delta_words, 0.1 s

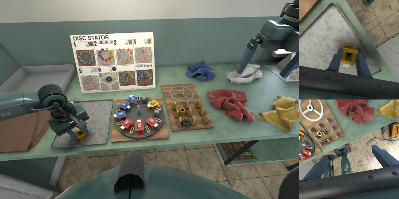R 325 211 317, 0 100 0, 99 0 -14, 110. L -283 477 267, 0 100 0, -72 0 -70, 33. Base. Camera 508, 0 72 69, 100 0 0

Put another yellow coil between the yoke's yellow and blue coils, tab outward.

R right 0 L up 2 close 11 B500500500
